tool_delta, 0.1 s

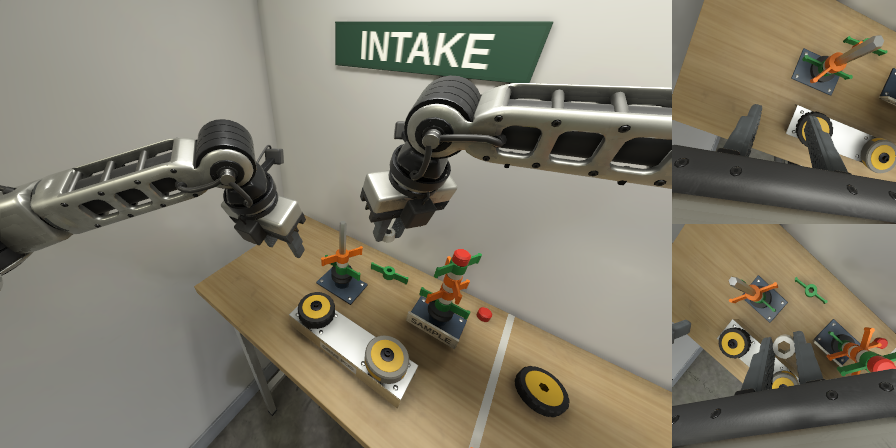R 85 273 340, -10 94 32, 96 0 29, 23. L -92 318 357, 16 94 31, 88 0 -47, 50. Base. Camera 1340, 0 61 80, 100 0 0

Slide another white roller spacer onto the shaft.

R535479517505501484477 L500500500500500500500 B500500500
